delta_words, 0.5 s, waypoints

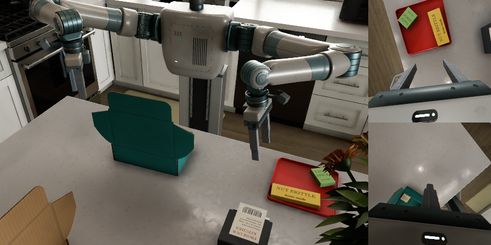R -352 607 1021, 0 100 0, -16 0 99, 0. L 255 703 848, 18 98 -10, -49 0 -87, 90. Base. Camera 808, 0 58 82, 100 -1 0

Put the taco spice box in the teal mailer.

R right 0 L right 137 down 17 near 32 ccw 27 B500500500
